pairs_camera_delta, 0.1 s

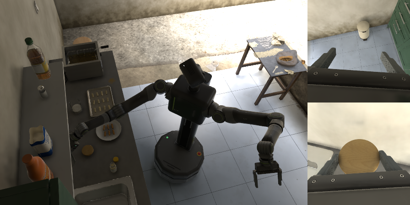R -611 319 1704, -70 70 15, -57 -67 47, 97. L 614 437 1374, 16 97 20, -98 14 11, 110. Camera 1779, 3 -60 -80

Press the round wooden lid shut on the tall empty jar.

R: position x=+1 y=+6 z=+9 rotation rx=-0.2 ry=+0.0 rz=+0.0 grip=-10 | L: position x=+0 y=+0 z=+0 rotation rx=-0.1 ry=+0.0 rz=+0.0
